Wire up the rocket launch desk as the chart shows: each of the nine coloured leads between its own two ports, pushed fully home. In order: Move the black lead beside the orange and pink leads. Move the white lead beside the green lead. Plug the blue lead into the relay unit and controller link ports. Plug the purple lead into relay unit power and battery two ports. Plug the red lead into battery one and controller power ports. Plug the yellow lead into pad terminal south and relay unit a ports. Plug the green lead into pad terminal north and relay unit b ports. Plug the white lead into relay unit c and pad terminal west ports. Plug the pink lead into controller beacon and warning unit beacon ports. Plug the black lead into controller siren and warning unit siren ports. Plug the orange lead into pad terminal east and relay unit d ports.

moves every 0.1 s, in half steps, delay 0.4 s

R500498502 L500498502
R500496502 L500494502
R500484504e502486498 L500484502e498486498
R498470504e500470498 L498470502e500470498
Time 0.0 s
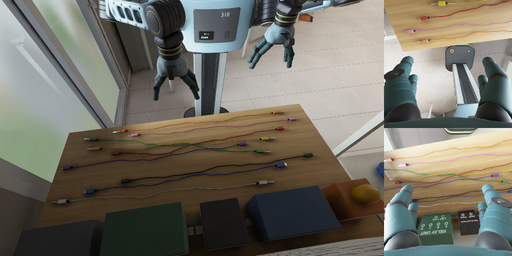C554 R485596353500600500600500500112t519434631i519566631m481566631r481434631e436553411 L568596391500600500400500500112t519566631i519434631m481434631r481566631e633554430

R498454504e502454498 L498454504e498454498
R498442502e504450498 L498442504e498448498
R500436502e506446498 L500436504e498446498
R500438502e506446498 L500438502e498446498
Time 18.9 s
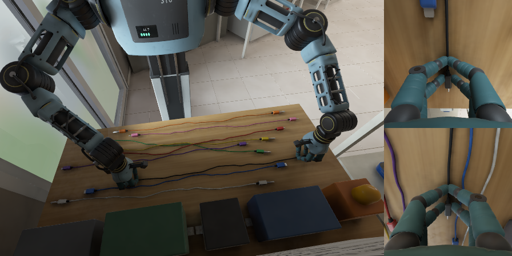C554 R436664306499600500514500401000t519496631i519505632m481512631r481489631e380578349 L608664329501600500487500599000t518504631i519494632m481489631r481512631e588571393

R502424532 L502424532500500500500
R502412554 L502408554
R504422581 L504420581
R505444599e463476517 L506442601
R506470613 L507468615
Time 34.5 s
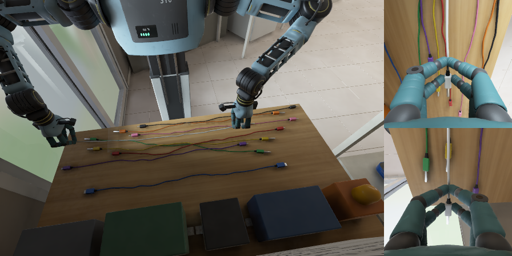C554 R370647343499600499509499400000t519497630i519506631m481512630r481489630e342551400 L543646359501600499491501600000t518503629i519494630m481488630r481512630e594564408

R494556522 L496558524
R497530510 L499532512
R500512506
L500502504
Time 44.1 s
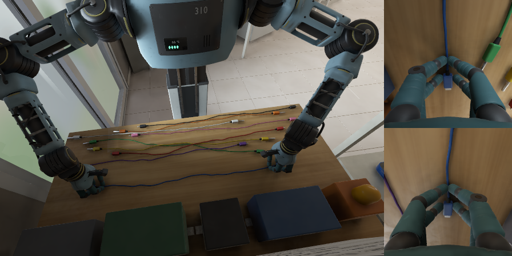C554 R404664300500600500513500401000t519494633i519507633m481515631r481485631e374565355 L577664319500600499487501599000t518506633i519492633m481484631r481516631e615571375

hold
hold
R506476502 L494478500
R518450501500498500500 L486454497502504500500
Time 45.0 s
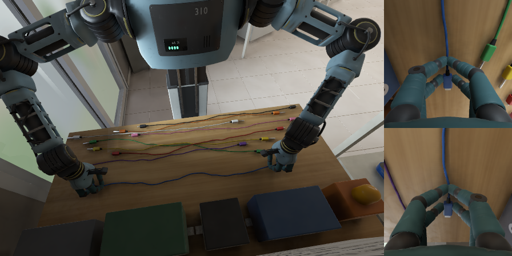C554 R406659300500600500514500401000t519496632i519505632m481514631r481487631e374564356 L575659319500600500488500599000t518503631i519494632m481486631r481513631e615570375

R596492500500428500500e532514446 L462482495500570500500e488498475
R590498501500428500500 L462486497500570500500e488500475
R586498505500428498500 L464490497500568500500
R586498507500430498500 L466494497500568500500
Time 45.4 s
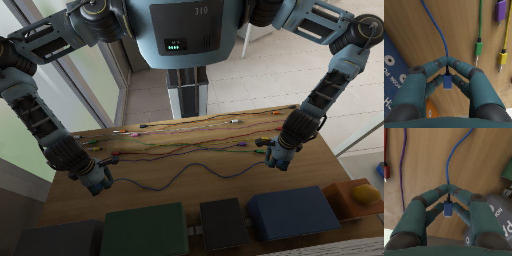C554 R422648298499600499545500411000t519496631i519505632m481514631r481487631e375563353 L569650317500600500522500598000t518503631i519494632m481486631r481513631e615567372

R586498509500430498500 L466496495500568500500
R587498511500430500500 L466498493500568500500
R589498513500428500500 L465498491500568502500
R597500516500428500500 L465502487500568502500
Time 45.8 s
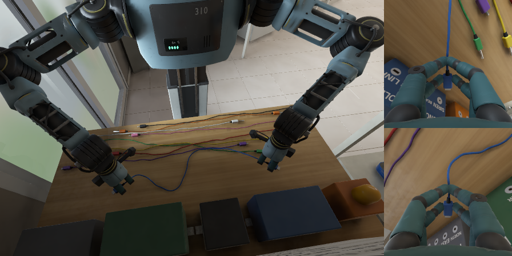C554 R438648298500600500580500440000t519496631i519505632m481514631r481487631e381565344 L562647316500600500561500579000t518503631i519494632m481486631r481513631e613567368

R603506512500432500500e571514445 L462508479500566500500
R597524492500446500500 L463522465500554500500e462510451
R581542468500464498500 L468536451500540500500e456514448
R553548458500482498500t499527481 L480542450500522500500
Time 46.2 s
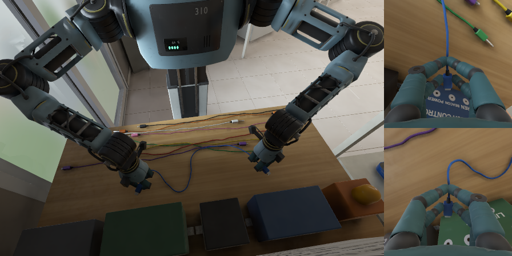C554 R454648299500600500598500480000t519496631i519505632m481514631r481487631e389569335 L556647314500600500589500546000t518503631i519494632m481486631r481513631e610567364

R529542462 L489538459
R512524477 L496522478
hold
hold
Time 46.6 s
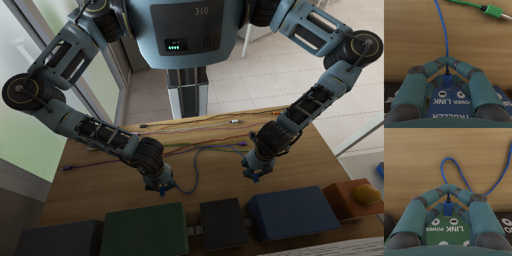C554 R471653297500600500599500512000t519496631i519505632m481514631r481487631e403572326 L550652307500600500599500515000t518503631i519494632m481486631r481513631e604569356

L500500502498500500500
hold
hold
hold
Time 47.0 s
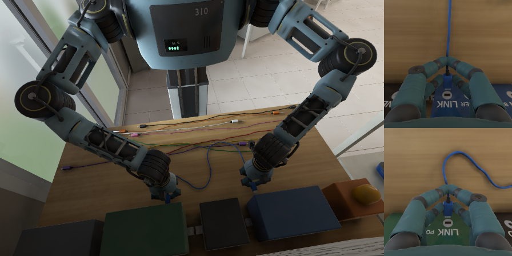C554 R473657292500600500599500513000t519496631i519505632m481514631r481487631e409575324 L549656303500600500599500513000t518503631i519494632m481486631r481513631e600572352

R498498502
hold
hold
hold
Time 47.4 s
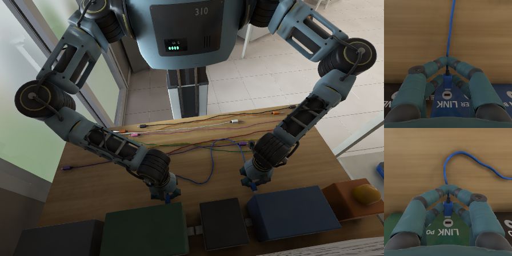C554 R473657292500600500599500513000t519496631i519505632m481514631r481487631e409575324 L549656303500600500599500513000t518503631i519494632m481486631r481513631e600572352

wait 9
R498500500500498500500
R498502494500494500500 L500500494500504500500
R501502486500492500500 L501500486500506500500
R503502482500492500500 L501500482
R504500480 L501500482
R501500484 L503498484
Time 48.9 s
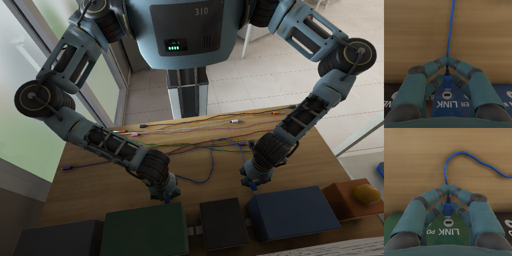C554 R473657292500600500599500514000t519496631i519506632m481514631r481487631e408575324 L549656303500600500599500513000t519503631i519494632m481486631r481513631e600572352

R501498486 L501498486
R501498484 L501496484
R504496478 L502496480
R504496474 L504496474
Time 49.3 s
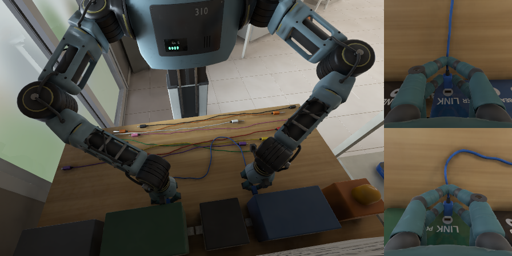C554 R473658289500600500598500518000t519496631i519506632m481514631r481487631e410575323 L549656300500600500599500511000t519503631i519494632m481486631r481513631e598572351

R504498472 L504498472
R502500474 L504500474
R501500482 L503502482
R500498494 L500498494
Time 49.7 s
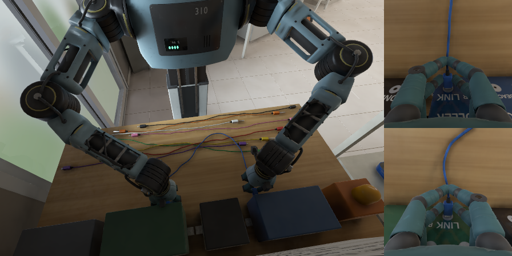C554 R474658287500600501598500518000t519496631i519506632m481514631r481487631e412575322 L549656297500600500599500511000t519503631i519494632m481486631r481513631e597572350

R500500502 L500500502
R498500504 L500500504
R498500504 L500498504
L500498504
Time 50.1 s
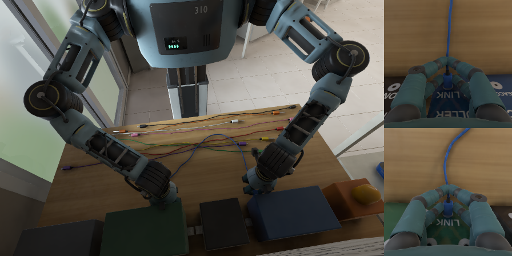C554 R474657285500600501598500518000t519496631i519506632m481514631r481487631e414576322 L550656296500600501599500511000t519503631i519494632m481486631r481513631e595573348

hold
hold
Rt500523484i500464472m500465477r500535477 L500498500t500476483i500536472m500535477r500466477
R500498500t500506494i500484488m500482490r500518490 Lt500494493i500516488m500518490r500483490
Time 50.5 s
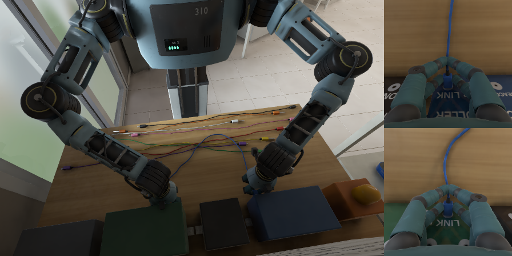C554 R474658285500600500598500518000t519496631i519506632m481514631r481487631e412575322 L550656296500600500599500511000t519503631i519494632m481486631r481513631e596572349

Rt500484500i500511498m500504499r500495499 Lt500516499i500490498m500496499r500505499
R500494502t500479500i500522499m500513500r500487500 L500494502t500518500i500479500m500487501r500514501
R497474512t500478502i500525501m500514501r500485501 L499478508t500524501i500475501m500486501r500515501
R494452530t500487501i500518501m500512501 L496462522t500514501i500484501m500488501r500513501
R481440565500502500500t500495500i500507500m500505500r500495500 L492452552m500495500r500505500
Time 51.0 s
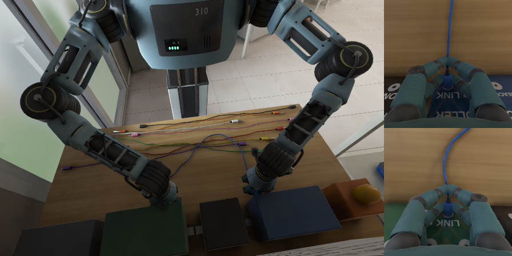C554 R474658285500600500598500518000t519495630i519505631m481514631r481486631e412575322 L550656296500600500599500511000t519505630i519494631m481485631r481514630e597572349

R463440593500506500500i500501500m500501500r500499500e430468525 L490452579500498500500t500501500i500499500m500499500r500501500e538474531
R428454593500518500500r500501500 L486466595500484500500m500501500r500499500e537480535
R396466574502534500500 L487482593502468500500
R373482552502548500500 L488494581502452500500
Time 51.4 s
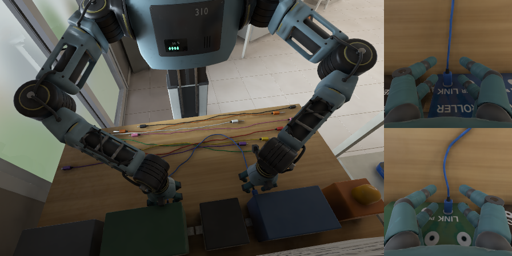C554 R473652288500600500598500518038t519473631i519527631m481527631r481472631e410574323 L549652298500600500599500511038t519527631i519473631m481472631r481528631e598571350

R366490540504558500500 L489500565502444500500
R365496533504566500500 L490502553502440500500
R367496530502572502500 L490504547502438500500
R367498530502574502500 L493502544502438500500
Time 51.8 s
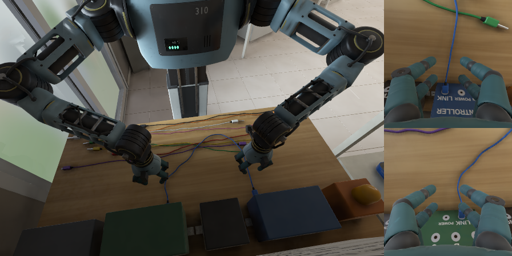C554 R460644303501600499600499504039t519473631i519527631m481527631r481473631e394568330 L547646314500600499597500523039t519527631i519472631m481473631r481528631e605567357

R372498526502574502500 L493504544500438500500
R372500526502574500500 L493504540500438500500
R372502522500574500500 L495506540500438500500
R370504522500574502500 L495504538500438500500e507506513
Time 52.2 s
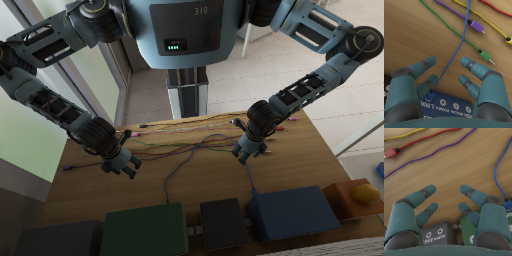C554 R435643309501600499593499463039t519473631i519527631m481527631r481473631e378563348 L545647323500600500582500558039t519527631i519473631m481473631r481527631e608569361

R366506522500574502500 L497506540500438500500e507506515
R364512523500570502500 L497508542500438502500e507506517
R364522523500564500500 L499512544500438502500
R372534524500554500500 L498516546500442500500
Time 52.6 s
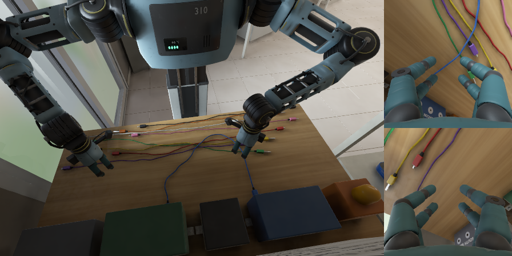C554 R412644313501600500566499425039t519473631i519527631m481527631r481473631e369556366 L544648330500600500553500585039t519527631i519473631m481473631r481527631e609571364

R384542523500542502500e498500520 L500520546502450500500
R410542523500528502500 L501524542500468500500
R436534519500514502500 L501526536500484500500
R467520513 L502518524
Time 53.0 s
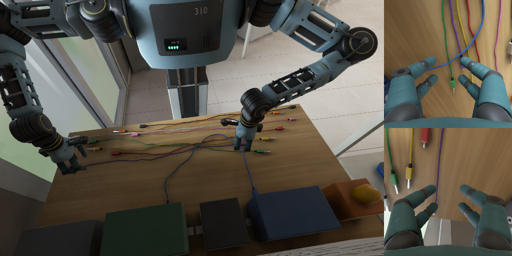C554 R387647317501600500529500404039t519473631i519527631m481527631r481473631e367551378 L544649337500600499517501599039t519527631i519473631m481473631r481527631e611573367

hold
L502502504
hold
hold
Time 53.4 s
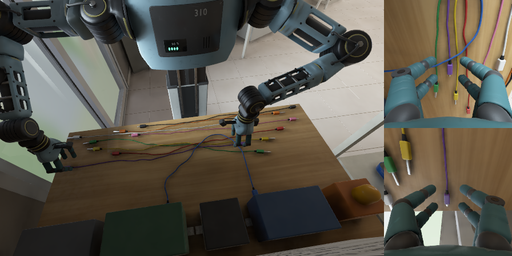C554 R372653320501600500513500401039t519473631i519527631m481527631r481473631e367551380 L543653344500600500498500600039t519527631i519473631m481473631r481527631e612576371

hold
hold
R504498502
hold
hold
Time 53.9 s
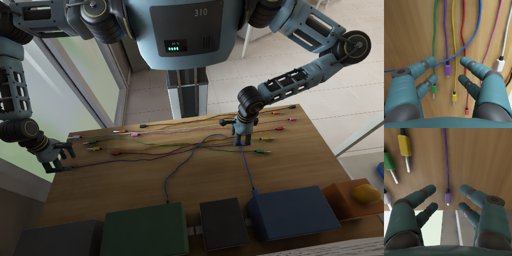C554 R371655321500600500513500401039t519473631i519527631m481527631r481473631e367551380 L543654345500600500498500600039t519527631i519473631m481473631r481527631e612576371

hold
R502512502t500504500i500495500m500495500r500505500 L524502502501500492500t500494500i500506500m500506500r500494500
R502528502i500491500 L546506504501500482500t500488500i500512500m500512500r500488500
R502538502t500504500i500496500m500495500r500505500 L564510503500500474500m500512500r500488500
R502538502t500504500i500496500m500495500r500505500 L566512503500500470500t500494500i500506500m500506500r500494500e500492500
R500528500t500504500i500497500m500495500r500505500 L562514503500500472500t500493498i500512496m500512496r500488496
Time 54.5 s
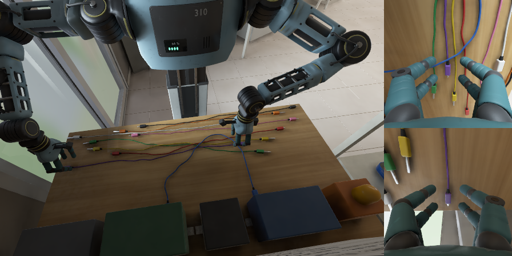C554 R371655321500600500513500401039t519473631i519527631m481527631r481473631e367551380 L543654345500600500498500600039t519527631i519473631m481473631r481527631e612576371

R500518502t500504500 L552516504500500476500t500496500i500504500m500504500r500496500
R502510502i500496500m500496499r500505499 L532522505t500493497i500511496m500512495r500488496
Rt500509497i500486495m500485495r500515495 L516524503t500485493i500522489m500523488r500478489
R502500502t500503499i500496499m500495499r500505499 L504524502500500498500t500498499i500503499m500504499r500497499
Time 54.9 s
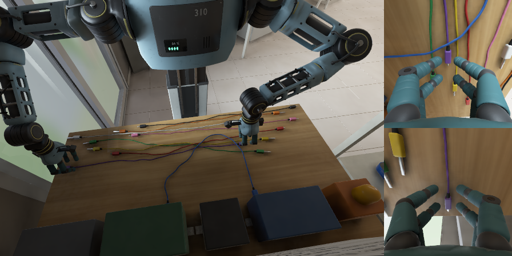C554 R371661321500600500513500401028t519477631i519521631m481522631r481478631e367553376 L553656345514599500498500600017t519516631i519483631m481483631r481517631e612575373

R502500502t500507498i500489496m500489496r500511496 L502524502t500494498i500509496m500510495r500490495
R502502502t500496502i500507503m500505502r500494502 L500518502t500506503i500494504m500495503r500504503
R502504502m500506502r500493502 L502512502t500503502i500497502m500498501r500501501
R500504502i500508503m500507502r500492502 Lt500505503i500493504m500493503r500507503
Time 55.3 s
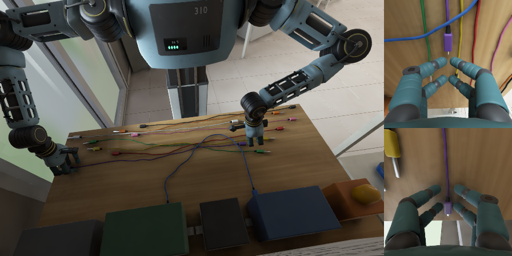C554 R371663321500600500513500401018t519482630i519516630m481516630r481485630e368554374 L560660346524597500498500600000t519508628i519494627m481494628r481506628e612576373

Rm500504501r500496501 Li500493503r500505502
Rm500501500r500500499 Li500496502
Rm500499500r500502500 Lm500498501
Li500498500
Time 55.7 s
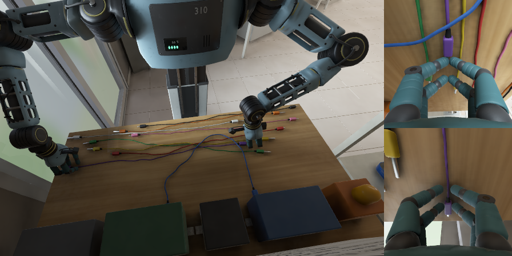C554 R371664321500600500513500401014t519484630i519514630m481516631r481484631e368554374 L560663346524597501498500600002t519511630i519493629m481492629r481508629e611577372

Rr500501500 Lt500507500i500492500m500494500r500506500
Lt500508500i500491500
L500502502t500508500i500491500
Lt500505500r500502500
Li500496500
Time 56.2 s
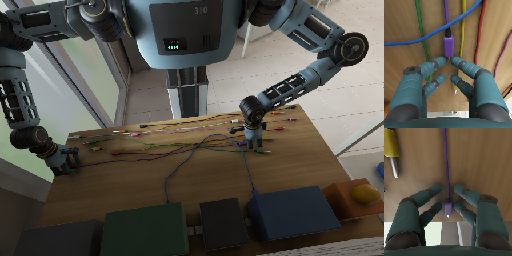C554 R371664321500600500513500401020t519482631i519518631m481519631r481482631e368554374 L560663346524597501498500600007t519512631i519489631m481487631r481513631e611577372

Li500498500m500501500r500498499
Lt500495499i500507498m500507498r500492497
Lt500490497i500515495m500515495r500485494
Lt500485495i500523492m500521491r500479491
